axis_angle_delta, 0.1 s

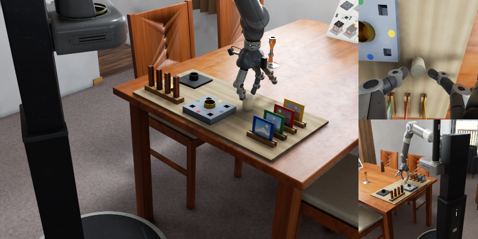R 645 69 86, 0 0 -100, 92 40 0, 43, tips 0 -35 175, 30 125 157, 0 32 178, -30 125 157. Base. Camera -96 -1181 765, 30 82 -49, 94 -35 -1

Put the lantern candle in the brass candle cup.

position: 0.0 0.0 -1.3; rotation: 0.01 -0.18 -0.98 0.5; gripper: 3.6; thumb: 0.0 0.4 0.0; index: 0.0 0.0 0.1; middle: 0.0 -0.5 0.0; ring: 0.0 0.0 0.1
base: 0.0 0.0 0.0
